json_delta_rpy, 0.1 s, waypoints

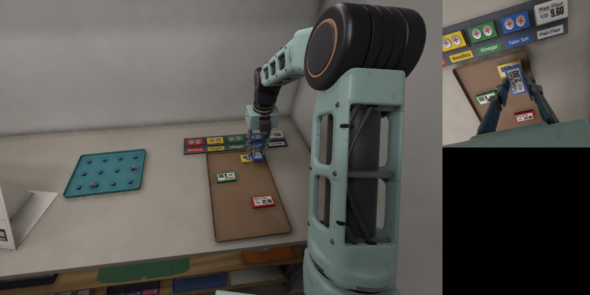R 562 69 82, 0 0 -100, 23 -97 0, 39. Base. Camera 1 143 639, 71 7 -70, 10 -99 0

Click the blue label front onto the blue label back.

{"arm": {"position": {"x": 40.8, "y": -5.8, "z": 0.0}, "rotation": {"roll": 0.0, "pitch": -0.3, "yaw": -33.8}, "grip": 0.22}, "base": {"forward": 0.1, "left": -0.2, "turn_left": 0.0}}
